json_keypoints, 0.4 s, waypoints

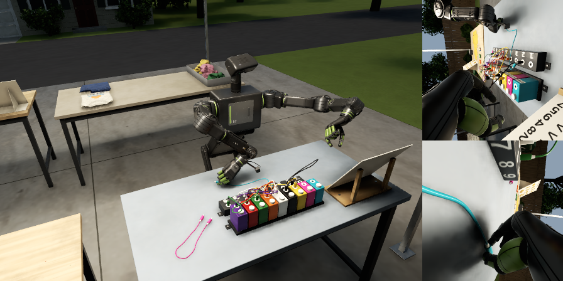R 393 -250 13, -45 -58 -68, 79 -62 0, 4, tips 15 33 124, 16 61 126, 6 43 74, -10 40 66, -21 39 60. L 608 259 240, 65 -29 -70, 40 91 0, 13, tips 15 -27 124, 16 -66 126, 7 -44 74, -10 -40 66, -21 -39 59. Base. Camera 1524 -659 935, -83 27 -49, 33 94 -4
{"right": {"points": [446.2, -181.1, 95.0, 383.1, -242.9, 12.9, 402.1, -257.7, 13.0], "thumb": [15.0, 32.9, 124.4], "index": [15.6, 60.7, 126.0], "middle": [6.0, 43.2, 74.4], "ring": [-9.9, 40.3, 66.0], "little": [-21.3, 39.3, 59.6]}, "left": {"points": [529.9, 294.3, 323.9, 615.0, 274.5, 240.1, 601.6, 244.4, 240.1], "thumb": [15.0, -27.1, 124.2], "index": [15.5, -66.5, 125.5], "middle": [6.7, -43.7, 73.9], "ring": [-9.6, -40.1, 66.0], "little": [-21.1, -38.8, 59.5]}, "base": [0.0, 0.0, 0.000]}

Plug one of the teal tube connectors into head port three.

{"right": {"points": [446.1, -181.1, 94.6, 384.6, -244.1, 12.5, 400.3, -256.4, 12.6], "thumb": [15.2, 40.1, 122.7], "index": [16.7, 50.0, 123.7], "middle": [5.9, 43.2, 73.4], "ring": [-9.9, 40.3, 65.0], "little": [-20.8, 39.1, 59.5]}, "left": {"points": [529.9, 294.2, 324.0, 615.1, 274.6, 240.0, 601.7, 244.3, 240.0], "thumb": [15.0, -27.7, 124.2], "index": [15.4, -66.7, 125.5], "middle": [6.6, -43.9, 73.6], "ring": [-9.6, -40.2, 66.0], "little": [-20.9, -38.7, 59.5]}, "base": [0.1, -0.1, 0.000]}
